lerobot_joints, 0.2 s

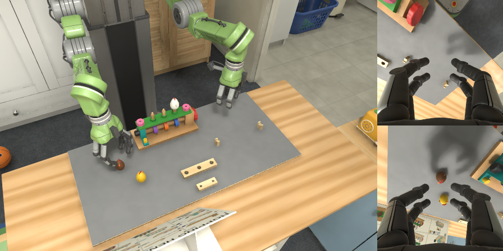R joints 4 -7 50 68 51 -128 -75, 540 -204 99, 16 9 -98, -47 88 0, 43, tips 18 -29 147, 18 29 147, -18 29 147, -18 -30 147. L joints 5 -19 78 49 53 -138 -4, 490 232 129, 0 0 -100, -61 79 0, 43, tips 18 29 147, 18 -30 147, -18 -29 147, -18 30 147. Torso joints 749. Base. Camera 1131 -249 869, -59 30 -75, 43 90 2
{"right_j1.pos": 4.0, "right_j2.pos": -7.1, "right_j3.pos": 50.3, "right_j4.pos": 68.0, "right_j5.pos": 51.5, "right_j6.pos": -127.8, "right_j7.pos": -74.8, "right_grip.pos": 34, "right_thumb_x.pos": 18.1, "right_thumb_y.pos": -29.2, "right_thumb_z.pos": 146.7, "right_index_x.pos": 18.4, "right_index_y.pos": 29.3, "right_index_z.pos": 147.1, "right_middle_x.pos": -18.4, "right_middle_y.pos": 29.3, "right_middle_z.pos": 146.8, "right_ring_x.pos": -18.4, "right_ring_y.pos": -29.5, "right_ring_z.pos": 146.6, "left_j1.pos": 4.8, "left_j2.pos": -18.8, "left_j3.pos": 78.0, "left_j4.pos": 48.9, "left_j5.pos": 52.8, "left_j6.pos": -138.5, "left_j7.pos": -4.3, "left_grip.pos": 34, "left_thumb_x.pos": 18.2, "left_thumb_y.pos": 29.4, "left_thumb_z.pos": 146.9, "left_index_x.pos": 18.4, "left_index_y.pos": -29.7, "left_index_z.pos": 147.0, "left_middle_x.pos": -18.4, "left_middle_y.pos": -29.2, "left_middle_z.pos": 147.0, "left_ring_x.pos": -18.4, "left_ring_y.pos": 29.7, "left_ring_z.pos": 146.8, "t1.pos": 749.3, "forward.pos": 0.0, "left.pos": 0.0, "turn_left.pos": 0.0}

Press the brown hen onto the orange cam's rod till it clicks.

{"right_j1.pos": 5.0, "right_j2.pos": -6.2, "right_j3.pos": 48.5, "right_j4.pos": 68.6, "right_j5.pos": 55.0, "right_j6.pos": -128.7, "right_j7.pos": -88.9, "right_grip.pos": 34, "right_thumb_x.pos": 18.1, "right_thumb_y.pos": -29.1, "right_thumb_z.pos": 146.7, "right_index_x.pos": 18.4, "right_index_y.pos": 29.4, "right_index_z.pos": 147.0, "right_middle_x.pos": -18.4, "right_middle_y.pos": 30.0, "right_middle_z.pos": 146.7, "right_ring_x.pos": -18.4, "right_ring_y.pos": -29.1, "right_ring_z.pos": 147.3, "left_j1.pos": 4.8, "left_j2.pos": -18.8, "left_j3.pos": 78.0, "left_j4.pos": 48.9, "left_j5.pos": 52.8, "left_j6.pos": -138.5, "left_j7.pos": -4.3, "left_grip.pos": 34, "left_thumb_x.pos": 18.2, "left_thumb_y.pos": 29.3, "left_thumb_z.pos": 146.9, "left_index_x.pos": 18.4, "left_index_y.pos": -29.4, "left_index_z.pos": 147.0, "left_middle_x.pos": -18.4, "left_middle_y.pos": -29.3, "left_middle_z.pos": 146.9, "left_ring_x.pos": -18.4, "left_ring_y.pos": 29.8, "left_ring_z.pos": 146.8, "t1.pos": 749.3, "forward.pos": 0.0, "left.pos": 0.0, "turn_left.pos": 0.0}
